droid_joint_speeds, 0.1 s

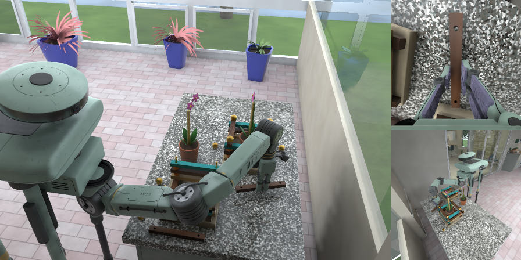R joints 20 108 -81 74 -75 103 39, 776 188 52, 0 0 -100, 32 -95 0, 19. Torso joints 609. Base. Camera 688 -748 967, -14 80 -59, 99 17 0

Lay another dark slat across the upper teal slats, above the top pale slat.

[0.20, 0.16, 0.28, 0.21, 0.17, 0.23, -0.68, 1.00, 0.000, 0.000, 0.000, 0.00]
